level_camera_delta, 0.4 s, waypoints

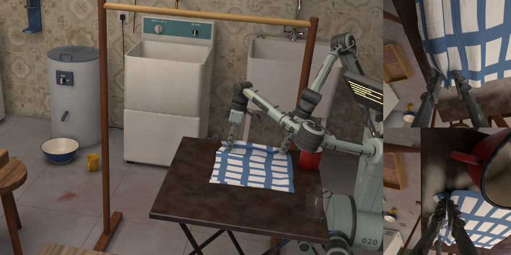R 411 854 1682, -29 96 5, -16 0 -99, 4. L 205 863 1729, -10 99 3, -17 1 -98, 30. Camera 1664, 2 42 91, 100 -6 0

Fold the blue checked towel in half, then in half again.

R499501500500500501501 L498506492499500500490
